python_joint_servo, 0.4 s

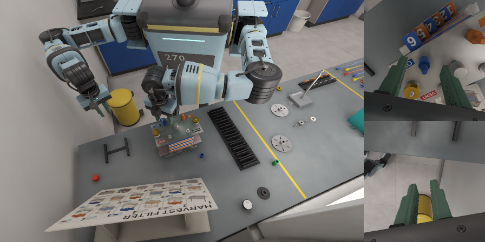R joints 103 67 -80 123 89 -94 5, 404 -314 163, 0 0 -100, 76 -65 0, 19. L joints 115 7 -91 97 94 -90 -105, 412 -40 175, -1 1 -100, 25 97 1, 49. Torso joints 451. Base. Camera 783 121 726, -56 -13 -82, -18 98 -4
right.servo_j([1.805, 1.175, -1.404, 2.139, 1.550, -1.636, 0.091])
right.gripper.move(0.019)
left.servo_j([1.999, 0.130, -1.588, 1.699, 1.633, -1.563, -1.825])
left.gripper.move(0.049)
torso.move(0.451)
base.move(0.000, 0.000, 0.000)

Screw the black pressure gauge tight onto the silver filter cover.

right.servo_j([1.805, 1.172, -1.404, 2.138, 1.549, -1.636, 0.092])
left.servo_j([2.034, 0.178, -1.550, 1.701, 1.673, -1.604, -1.767])
